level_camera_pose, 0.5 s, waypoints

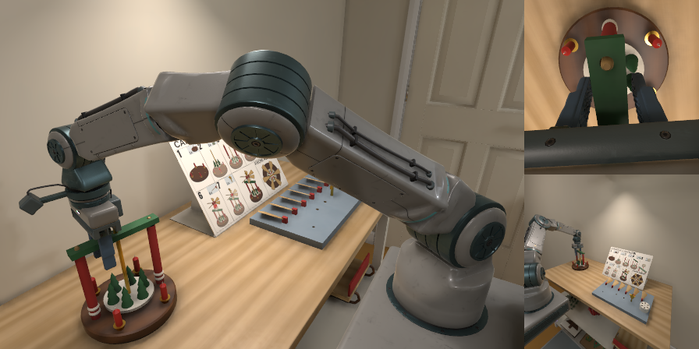R -307 393 518, -1 100 -1, -71 0 71, 40. Base. Camera 544, 0 40 92, 100 1 0
R423598380499600499429500571040 B500500500

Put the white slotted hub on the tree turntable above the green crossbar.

R425585381499600499426500567080
